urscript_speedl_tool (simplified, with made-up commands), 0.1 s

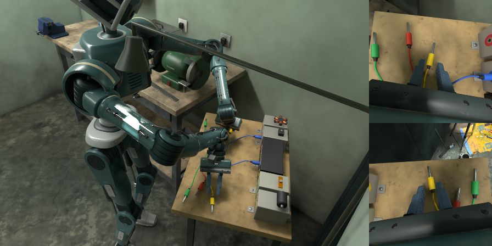R 130 850 661, -4 81 -58, -100 0 7, 26. L 240 849 1033, 25 81 53, 90 0 -43, 25. Base. Camera 897, 2 62 78, 100 -3 0

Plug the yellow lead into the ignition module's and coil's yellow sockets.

right: speedl(in_tool([-0.016, 0.005, 0.073, -0.03, 0.00, 0.04]), a=5)
right: rq_move(196)
left: speedl(in_tool([-0.011, 0.002, 0.078, -0.08, 0.04, 0.08]), a=5)
left: rq_move(196)
set_base([0.000, 0.000, 0.00])
